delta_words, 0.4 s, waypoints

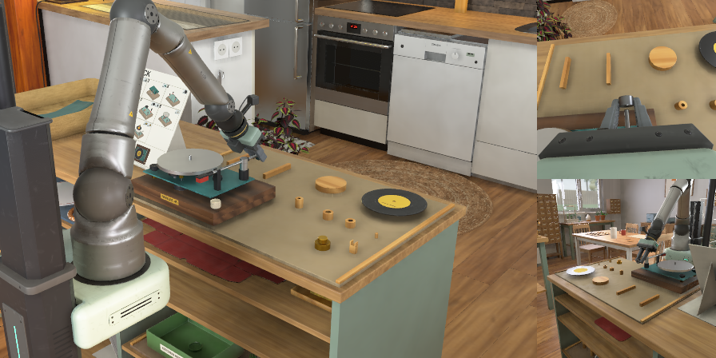R -24 660 1761, 42 77 48, 75 0 -66, 25. Base. Camera 784, 0 38 92, 100 -1 0

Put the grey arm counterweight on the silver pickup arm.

R left 6 near 7 close 9 B500500500
